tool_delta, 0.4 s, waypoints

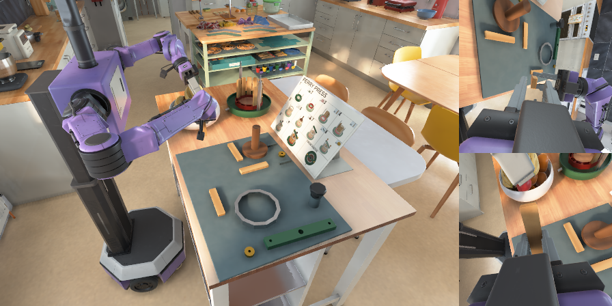R -116 552 877, -12 71 70, 98 0 17, 26. L -130 481 957, 48 65 -58, 13 -71 -69, 34. Base. Camera 1674, -1 64 77, 100 1 0

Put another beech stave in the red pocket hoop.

R500500500500500500475 L483499543 B500500500
